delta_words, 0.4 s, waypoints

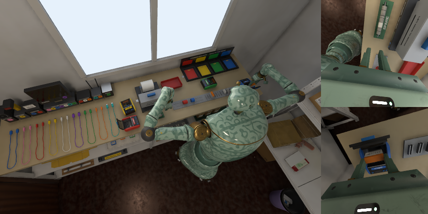R 889 1124 826, 0 100 0, -95 0 -32, 51. L 73 1046 527, 0 100 -1, -30 1 95, 23. Base. Camera 2043, 3 89 45, 100 -3 0

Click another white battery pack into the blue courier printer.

R right 2 down 46 near 4 tipaway 0 close 12 L away 1 tipaway 0
